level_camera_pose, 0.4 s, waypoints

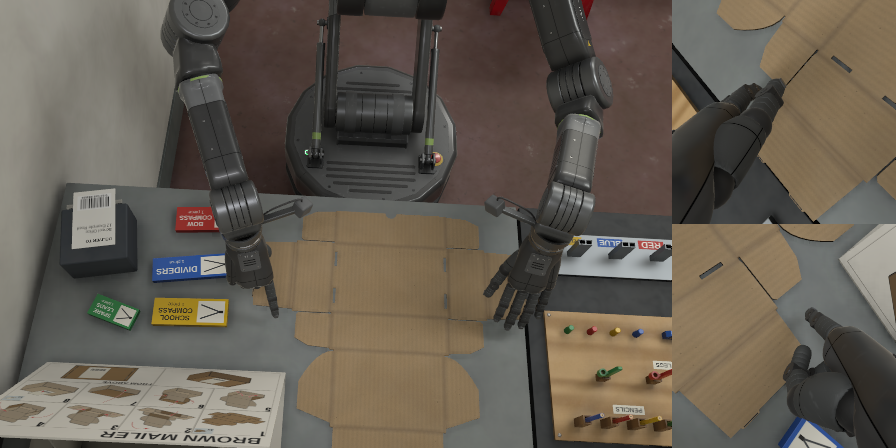R -110 1116 431, -9 89 45, 19 46 -87, 0, tips 26 83 88, 27 145 95, 6 40 64, -9 38 59, -20 34 58. L 356 1110 421, 10 91 39, 23 -41 88, 30, tips 56 -104 74, 27 -143 96, 4 -153 102, -17 -145 97, -39 -120 88. Base. Camera 1920, 3 91 41, 100 -3 0
R473779358491589545519546413000t500500500i500500500m500500500r500500500l500500500 L589778355510591539523459588030t500500500i500500500m500500500r500500500l500500500 B500500500

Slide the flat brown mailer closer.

R472782358l499502497 L589781356511591539523459588029m501501500l499497496
